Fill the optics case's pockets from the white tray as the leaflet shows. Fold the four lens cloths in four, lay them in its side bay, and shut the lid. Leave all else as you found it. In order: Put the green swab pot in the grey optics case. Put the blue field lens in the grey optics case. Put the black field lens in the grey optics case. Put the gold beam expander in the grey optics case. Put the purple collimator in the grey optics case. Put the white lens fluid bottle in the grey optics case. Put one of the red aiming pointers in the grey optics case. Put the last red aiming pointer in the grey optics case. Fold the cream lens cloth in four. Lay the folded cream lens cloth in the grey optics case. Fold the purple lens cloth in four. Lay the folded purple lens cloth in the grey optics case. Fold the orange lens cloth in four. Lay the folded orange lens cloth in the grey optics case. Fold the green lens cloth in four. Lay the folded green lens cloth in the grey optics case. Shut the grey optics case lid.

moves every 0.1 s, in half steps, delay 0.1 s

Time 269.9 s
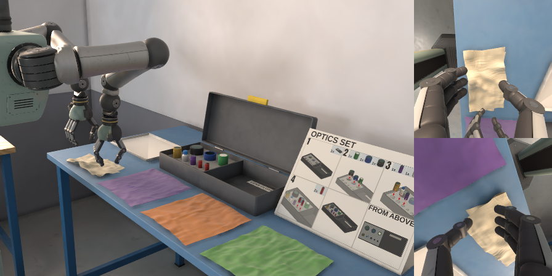C519 R409654641495600498403495475039t500471645i523528647m500529646r477529646e457545598 L376641669500600500576500565058t500539645i523463646m500463647r477463647e332540719

R503518498t500501500i500499500m500500501r500500501
R502510499t500505500i500498500m500499500r500498500
R499506498t500501500i500499500m500499500
Rt500502500m500498500
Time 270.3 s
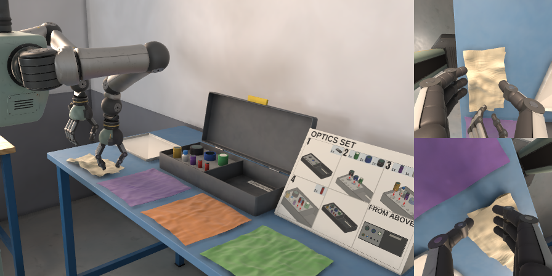C519 R410657641495600499403495476034t500475645i523525646m500527647r477526647e458548598 L376641669500600500576500565058t500539645i523463646m500463647r477463647e332540719

Rt500499500m500498500
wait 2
R499502498t500499500
R500506497
R502510499
